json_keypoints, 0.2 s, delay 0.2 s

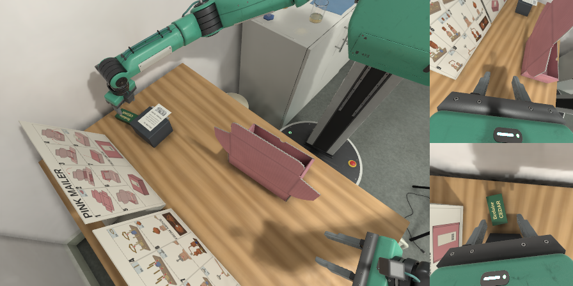R 589 -758 99, 0 -31 -95, -100 -9 3, 69. L 668 53 214, 4 -71 -70, -100 -7 2, 50. Base. Camera 823 -104 770, -37 -33 -87, -58 81 -6
{"right": {"points": [588.2, -720.9, 213.3, 632.9, -754.0, 98.0, 544.4, -762.4, 100.4]}, "left": {"points": [663.8, 138.7, 298.6, 632.8, 50.9, 215.0, 703.2, 55.7, 213.7]}, "base": [0.0, 0.0, 0.000]}

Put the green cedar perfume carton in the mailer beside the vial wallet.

{"right": {"points": [591.0, -728.4, 200.1, 637.3, -760.6, 85.2, 548.9, -770.4, 86.8]}, "left": {"points": [662.9, 139.1, 299.1, 632.1, 51.3, 215.4, 702.5, 56.1, 214.3]}}
